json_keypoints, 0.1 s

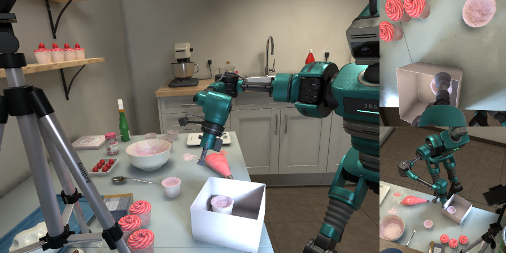R 496 -312 143, 41 -9 -91, -69 -68 -25, 40. Camera 958 201 477, -61 -73 -30, -75 66 -7
{"arm": {"points": [447.1, -301.8, 251.8, 516.7, -291.8, 150.0, 475.3, -332.6, 135.3]}}

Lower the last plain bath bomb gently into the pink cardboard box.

{"arm": {"points": [442.2, -343.8, 241.0, 518.9, -342.3, 144.0, 477.7, -383.5, 129.4]}}
